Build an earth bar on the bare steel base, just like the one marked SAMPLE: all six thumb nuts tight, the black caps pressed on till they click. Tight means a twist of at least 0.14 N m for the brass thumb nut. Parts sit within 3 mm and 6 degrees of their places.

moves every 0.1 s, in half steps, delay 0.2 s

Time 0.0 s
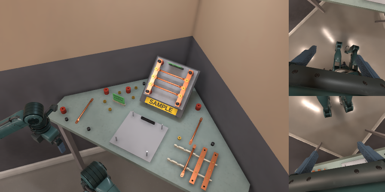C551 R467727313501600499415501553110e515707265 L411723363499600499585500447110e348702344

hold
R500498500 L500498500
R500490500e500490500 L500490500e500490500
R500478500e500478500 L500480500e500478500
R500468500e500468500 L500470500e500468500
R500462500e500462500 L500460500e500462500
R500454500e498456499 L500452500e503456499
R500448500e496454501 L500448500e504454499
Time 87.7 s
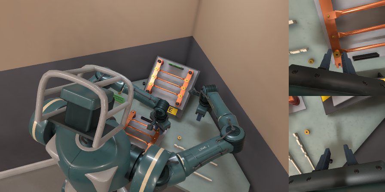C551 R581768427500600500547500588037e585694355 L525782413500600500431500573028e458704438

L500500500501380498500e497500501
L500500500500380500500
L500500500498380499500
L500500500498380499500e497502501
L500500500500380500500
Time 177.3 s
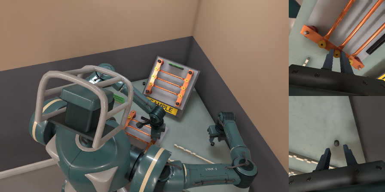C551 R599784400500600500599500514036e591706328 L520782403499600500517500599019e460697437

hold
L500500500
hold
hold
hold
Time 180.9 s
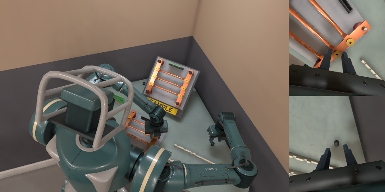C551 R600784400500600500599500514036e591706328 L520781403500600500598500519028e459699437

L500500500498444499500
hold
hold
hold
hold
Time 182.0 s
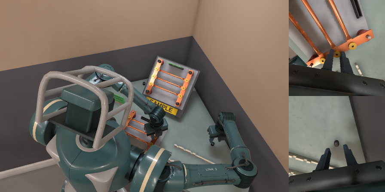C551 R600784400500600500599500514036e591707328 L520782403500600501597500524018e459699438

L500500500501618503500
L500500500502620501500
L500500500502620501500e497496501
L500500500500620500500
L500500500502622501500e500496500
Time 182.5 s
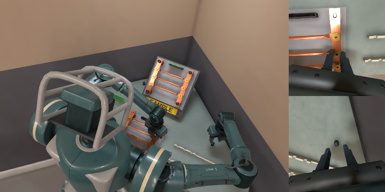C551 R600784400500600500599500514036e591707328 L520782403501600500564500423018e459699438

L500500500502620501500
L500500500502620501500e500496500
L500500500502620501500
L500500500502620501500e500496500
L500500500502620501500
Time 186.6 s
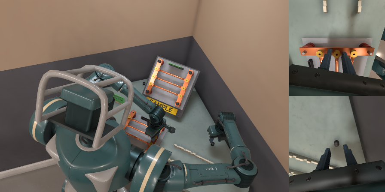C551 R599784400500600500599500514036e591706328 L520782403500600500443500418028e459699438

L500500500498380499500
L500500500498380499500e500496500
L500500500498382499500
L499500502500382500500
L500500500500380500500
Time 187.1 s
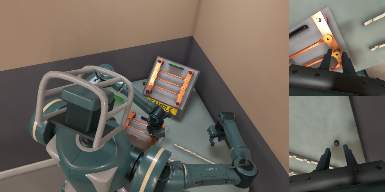C551 R600784400500600500599500514036e591706328 L520782403500600500549500413028e460698437

L500500500500380500500e500500500
L500500500498382499500
L500500500501382498500e500498500
L500500500500380500500
L500500500500398500472
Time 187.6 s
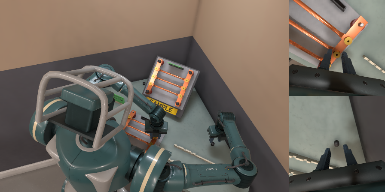C551 R599784400500600500599500514036e591706328 L520782403500600500600500504028e459699438

L500500500500444500500
hold
hold
L500500500500518500500e500492500
L500500500500564500500
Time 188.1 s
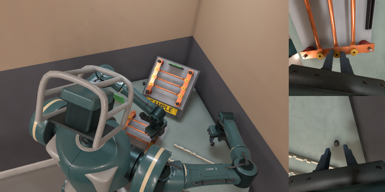C551 R599784400500600500599500514036e591706328 L520782403499600501574500567019e459700437

L500500500500602500500
L500500500500618500500e503496499
L500500500500618500500
L500500500500620500500
L500500500500620500500e503498499
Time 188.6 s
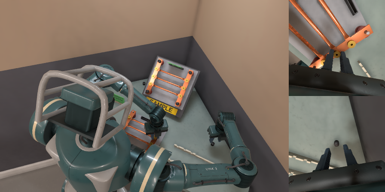C551 R599784400500600500599500514036e591706328 L520782403500600500600500509018e459699437

L498500499502620501500
L498500499502620501500
L500500500502620501500e500498500
L500500500501620503500
L500500500502618501500
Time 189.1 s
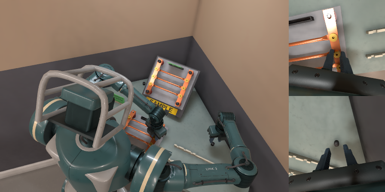C551 R600784400500600500599500514036e591706328 L520782403501600500553500415018e459699438

L500500500502620501500e500496500
L499500502502620501500
L499500502502620501500
L499500502502618501500e500496500
L499500502502618501500
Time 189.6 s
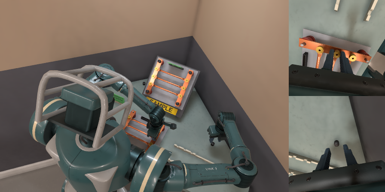C551 R599784400500600500599500514036e591706328 L520782402501600499448500415018e459698438

L499500502502620501500
L499500502502620501500e500496500
L499500502502620501500
L499500502502620501500e500496500
L501500503502620501500
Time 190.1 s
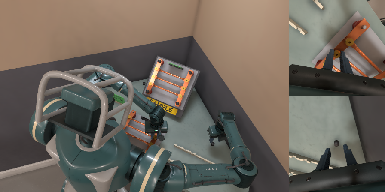C551 R600784400500600500599500514036e591706328 L520782402500600499400500509018e459698438

L501500503502620501500e500496500
L500500500500618500500
L500500500500620500500e501496498
L500500500502620501500
L500502500502600501500
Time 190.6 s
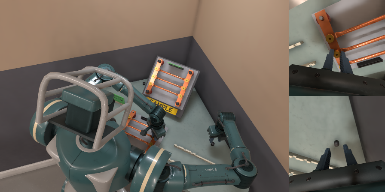C551 R599784400500600500599500514036e591707328 L520782403499600500463500593018e460698437

L500500500500554500500
L500500500500518500500
hold
hold
L500500500500500500514
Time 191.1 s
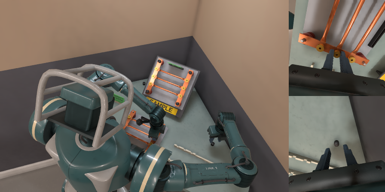C551 R600784400500600500599500514036e591705328 L520782403499600500531500595018e460698437

L500500500500500500510
hold
hold
L500500500500482500500
L500500500500436500500
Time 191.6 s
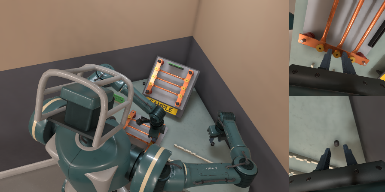C551 R599784400500600500599500514036e591705328 L520782403499600500531500595028e460698437

L500500500498398499500e500504500
L500502500498382499500
L500502500500380500500
L500500500500380500500e503500499
L500498500501382498500
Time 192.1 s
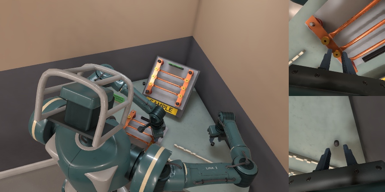C551 R600784400500600500599500514036e591705328 L520782403499600499468500595028e459699437

L500500500501380498500
L500500500500380500500e500504500
L500500500498380499500
L500500500498382499500e503500499
L500500500498380499500
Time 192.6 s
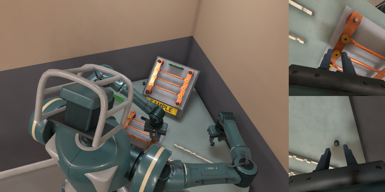C551 R599784400500600500599500514036e591705328 L520782403500600500401500514028e459700438

L500500500500380500500
L500500500500380500500e500504500
L500500500498380499500
L500500500498382499500
L500500500500382500500e497504501
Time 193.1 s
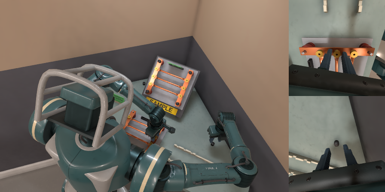C551 R599784400500600500599500514036e591705328 L520782403500600500444500417028e459701438

L500500500500380500500
L500500500498380499500e500500500
L500500500498380499500
L500500500500382500500
L500500500500382500500
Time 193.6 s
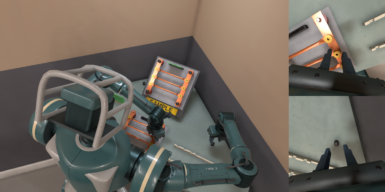C551 R600784400500600500599500514036e591706328 L520782403500600500549500413028e458702438

L500500500500382500500e498508499
L500500500498380499500
L500500500499380497500e497506501
L500502500500380500500
L500500500500400500472
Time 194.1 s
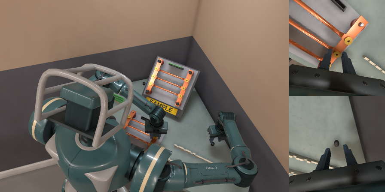C551 R600784400500600500599500514036e591705328 L520782403500600500600500504028e458705438

L500500500500444500500
hold
L500500500
L500500500500520500500
L500500500500564500500e502488501
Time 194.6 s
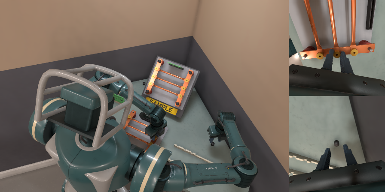C551 R599784400500600500599500514036e591705328 L520782403500600500574500567019e457707438

L500500500500602500500
L500500500502618501500
L500500500502620501500e502486501
L500500500500618500500
L500500500500620500500
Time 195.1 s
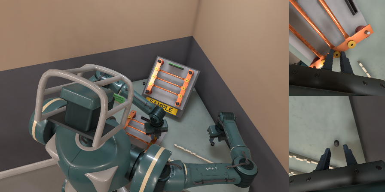C551 R600784400500600500599500514036e591705328 L520782403500600500600500509019e457705438

L500500500502620501500e503492499
L500500500502620501500
L500500500502620501500
L500500500499618502500e503492499
L500500500501618503500
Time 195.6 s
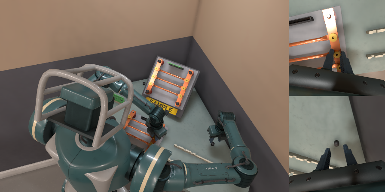C551 R600784400500600500599500514036e591705328 L520782403501600500552500415019e458703438

L500500500502620501500
L500500500500620500500e503494499
L500500500500620500500
L500500500502620501500
L500500500502620501500e505494497
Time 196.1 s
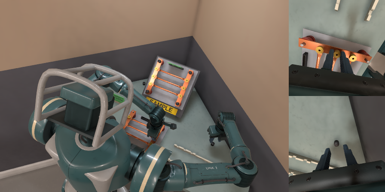C551 R599784400500600500599500514036e591705328 L520782403500600499448500415019e459701438

L500500500500618500500
L500500500500618500500
L500500500500620500500e503496499
L500500500500620500500
L500500500500618500500e505494497
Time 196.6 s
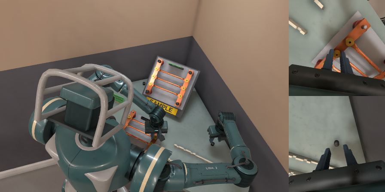C551 R599784400500600500599500514036e591705328 L520782403500600499400500508019e459700438

L500500500502620501500
L500500500503620499500
L500500500500618500500e500496500
L500500500500618500500
L500500500500602500500
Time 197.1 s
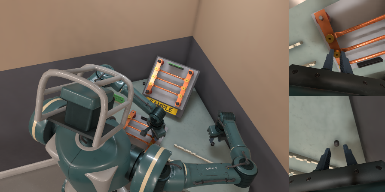C551 R599784400500600500599500514036e591705328 L520782403500600500463500593018e459699437

L500500500500556500500
L500500500500518500500
hold
hold
L500500500500500500514
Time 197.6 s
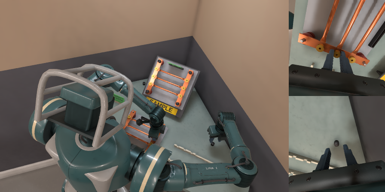C551 R600784400500600500599500514036e591705328 L520782403500600500531500595018e459699437

L500500500500500500510
hold
hold
L500500500500482500500
L500500500500436500500e503494499
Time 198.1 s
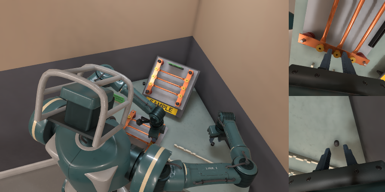C551 R599784400500600500599500514036e591705328 L520782403500600500531500595028e459699437

L500500500500398500500
L500500500500382500500
L500500500498380499500e500504500
L500500500500382500500
L500500500500382500500
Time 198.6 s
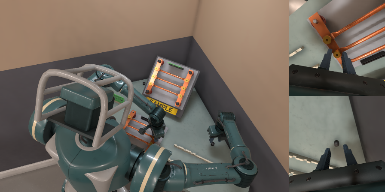C551 R599784400500600500599500514036e591705328 L520782403500600500457500591028e459699437

L500500500500380500500e500504500
L500500500498380499500
L500500500498380499500e500500500
L500500500500380500500
L500500500500382500500
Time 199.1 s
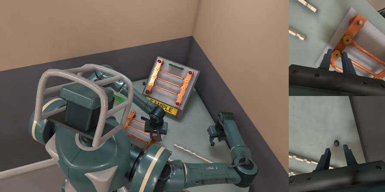C551 R599784400500600500599500514036e591705328 L520782403500600499400500502028e459700438

L500500500500382500500e500504500
L499498502500380500500
L500500500500380500500e500502500
L500500500498380499500
L500500500499380497500e497504501
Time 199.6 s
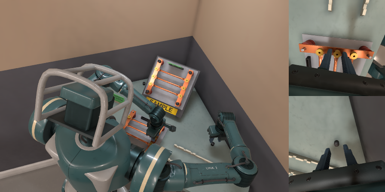C551 R599784400500600500599500514036e591705328 L520782403500600500453500412028e459701438

L500500500500380500500
L500500500500382500500e500504500
L501500498498382499500
L500500500498382499500e497506501
L498500499500380500500
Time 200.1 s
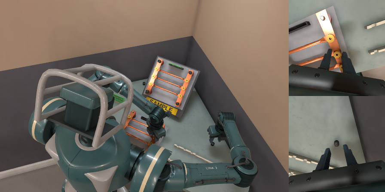C551 R599784400500600500599500514036e591705328 L520782403500600500558500418028e458702438

L498502499500380500500
L500500500500380500500e497504501
L499500502500382500500
L500500500501382498500
L500500500499398497472e495506503
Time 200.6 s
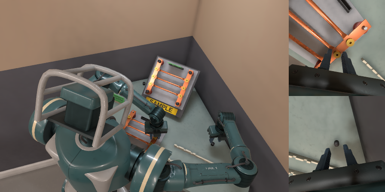C551 R599784400500600500599500514036e591705328 L520782403500600501599500515028e458704438

L501500498498444499500
hold
hold
L500500500500518500500
L500500500500560500500
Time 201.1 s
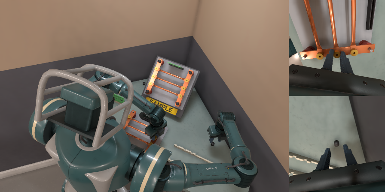C551 R599784400500600500599500514036e591706328 L520782403500600500574500567019e457706438

L500500500500596500500
L500500500502608501500e505492497
L500500500502610501500
L500500500500612500500e504486499
L500500500500614500500
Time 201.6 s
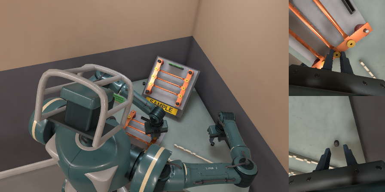C551 R600784400500600500599500514036e591705328 L520782403500600501600500504019e458705438

L500500500502612501500
L500500500502612501500
L498500499502610501500e503494499
L498500499501610503500
L500500500501612503500e505490497
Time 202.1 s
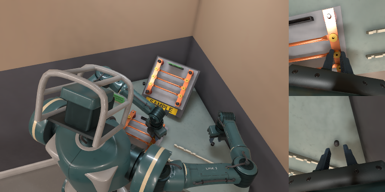C551 R599784400500600500599500514036e591706328 L520782403501600500554500416019e458703438

L502500501500612500500
L502500501500612500500
L500500500500612500500e505494497
L500500500502612501500
L500500500502612501500
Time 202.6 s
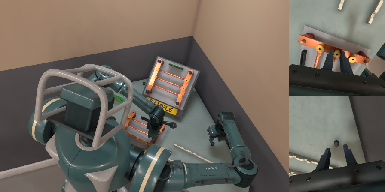C551 R599784400500600500599500514036e591705328 L520782403500600500455500411018e458701438

L500500500500612500500
L500502500500612500500e503494499
L500502500500612500500
L500502500502604501500
L500502500502592501500
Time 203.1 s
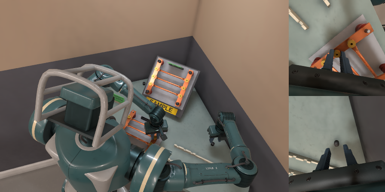C551 R599784400500600500599500514036e591705328 L520782403500600499400500494018e459700438

L500500500500582500500e503494499
L500500500500576500500
L500500500500496500500
L500500500500466500500
hold
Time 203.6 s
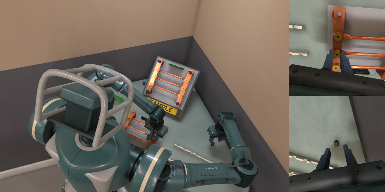C551 R599784400500600500599500514036e591705328 L520782403500600500421500562018e459699437

hold
hold
L500500500500498500514
L500500500500500500513
L500500500500500500500
hold
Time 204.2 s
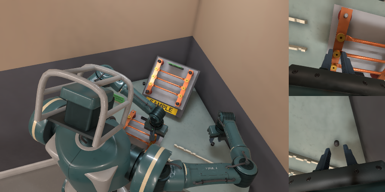C551 R599784400500600500599500514036e591705328 L520782403500600500413500549028e459700438

hold
L494488504500494500500
L487470513500488500507
L466466533500474500500
L440476554500458500500e434472542
L422488571500444500500e414478545
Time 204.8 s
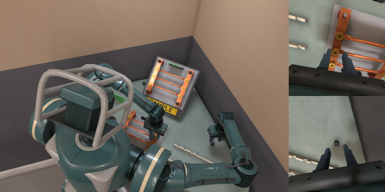C551 R600784400500600500599500514036e591705328 L519779404500600500411500545032e457698439

L417496574500438500500e407484541
Re500498500 L416502576500430500500e403490533
L418506576500422500500e403490527
L418508576500416500500
L418508576500412500500
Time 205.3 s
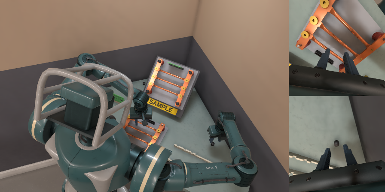C551 R600784400500600500599500514036e591705328 L499776422500600500400500495038e435693450

L417508574497410501500
L419508574499408502500e410500500
L419510574500412500500e418496494
L416510576500414500500
L416510576500422500500
